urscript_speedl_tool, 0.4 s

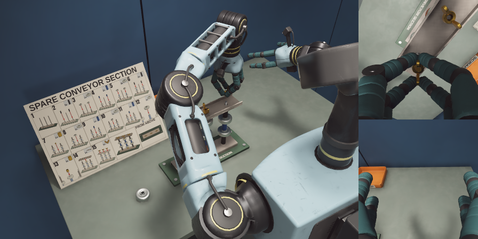R 281 656 1031, -47 44 77, 85 1 52, 112, tips 19 -66 131, 19 66 131, -19 66 131, -19 -66 131. L 125 669 861, 0 100 0, -92 0 40, 0, tips 18 7 130, 19 -8 131, -19 -8 131, -19 7 131. Base. Camera 941, -2 68 74, 100 4 0

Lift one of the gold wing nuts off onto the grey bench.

speedl(in_tool([0.000, 0.000, 0.001, 0.00, 0.00, 0.00]), a=5) # right
rq_move(0) # right
set_thumb([0.000, 0.000, 0.000]) # right
set_index([0.000, 0.000, 0.000]) # right
set_middle([0.000, 0.000, 0.000]) # right
set_ring([0.000, 0.000, 0.000]) # right
speedl(in_tool([0.121, 0.113, -0.020, 0.00, 0.00, 0.76]), a=5) # left
rq_move(255) # left
set_thumb([0.000, 0.000, 0.000]) # left
set_index([0.000, 0.000, 0.000]) # left
set_middle([0.000, 0.000, 0.000]) # left
set_ring([0.000, 0.000, 0.000]) # left
set_base([0.000, 0.000, 0.000])
